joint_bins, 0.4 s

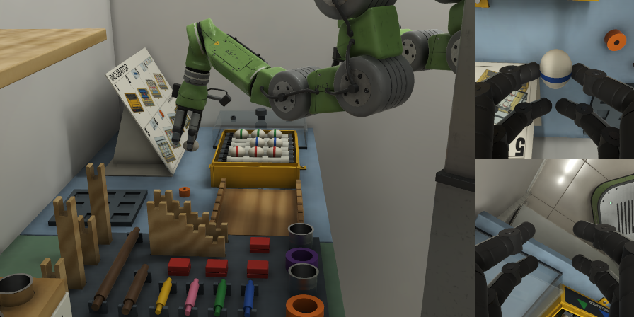R joints 20 -25 96 43 117 151 -69, 450 -332 988, 0 0 -100, -97 24 0, 34, tips 18 -25 147, 18 25 147, -18 25 147, -18 -25 146. L joints -3 -16 79 48 35 -126 -3, 542 214 947, 17 15 -97, -67 74 0, 25, tips 19 21 147, 18 -20 147, -18 -10 143, -18 9 144. Torso joints 736. Base. Camera -457 1001 1363, 67 -65 -34, -70 -71 -2

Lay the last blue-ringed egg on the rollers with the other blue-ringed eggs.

128 128 127 129 129 127 129 69 128 128 128 128 128 128 128 128 128 128 128 128 77 133 134 115 127 118 180 21 128 129 128 128 126 129 128 126 129 128 130 128 129 128 128 128
